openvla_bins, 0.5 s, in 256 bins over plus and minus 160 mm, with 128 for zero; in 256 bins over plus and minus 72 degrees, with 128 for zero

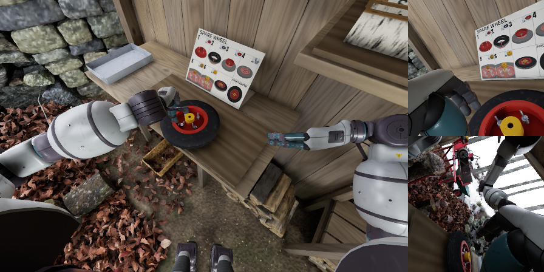R 293 4 571, -46 -8 88, -88 13 -45, 119, tips 21 -14 152, 30 128 154, 6 130 154. L -124 -110 689, 9 35 93, 9 93 -36, 66, tips 21 -15 153, 34 -101 154, 9 -101 154. Base. Head 5 56. Camera 1527, 0 -56 -83

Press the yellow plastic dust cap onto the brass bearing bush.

128 128 128 128 128 128 255 128 128 128 128 128 128 128 128 128 99 131 99 142 117 92 142 128 128 128 128 128 128 128 128 128 128 128 128 128 128
